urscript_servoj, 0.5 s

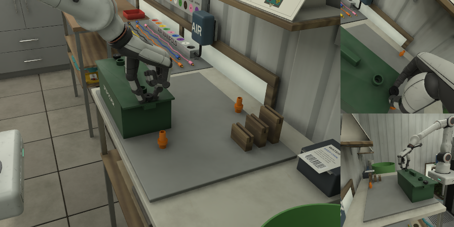R joints -1 -8 127 2 29 -22, 555 47 160, -1 0 -100, 99 14 -1, 10, tips 20 45 177, 22 89 179, 9 63 99, -14 58 89, -31 58 80. Torso joints 458. Base. Camera 321 -763 612, 30 80 -52, 94 -35 0
servoj([-0.0209, -0.1452, 2.2143, 0.0366, 0.5094, -0.3754])
rq_move(236)
set_thumb([0.020, 0.045, 0.177])
set_index([0.022, 0.089, 0.179])
set_middle([0.009, 0.063, 0.099])
set_ring([-0.014, 0.058, 0.089])
set_little([-0.031, 0.058, 0.080])
set_torso([0.458])
set_base([0.000, 0.000, 0.0000])

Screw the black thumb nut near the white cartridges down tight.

servoj([-0.0227, -0.1450, 2.2131, 0.0291, 0.5132, -0.3681])
rq_move(228)
set_thumb([0.009, 0.043, 0.177])
set_index([0.033, 0.092, 0.179])
set_little([-0.030, 0.058, 0.080])
set_base([0.000, 0.000, 0.0001])
